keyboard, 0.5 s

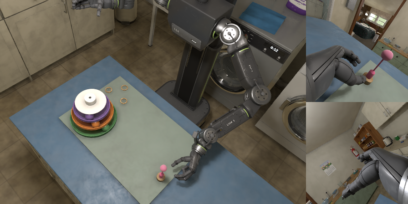R -203 606 851, -33 0 -94, -92 -21 32, 81, tips 13 -10 103, 18 89 104, 3 90 105, -11 90 102, -24 88 86. L 175 1011 379, -89 41 -22, -24 0 97, 33, tips 12 -16 105, 20 -62 105, 5 -62 105, -8 -34 55, -18 -33 50. Base. Camera 1076, 7 81 58, 100 -8 0

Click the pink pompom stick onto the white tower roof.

L> a39 f15 s9 x2 thumb 0 -2 0 index 0 2 0 middle 0 1 -1
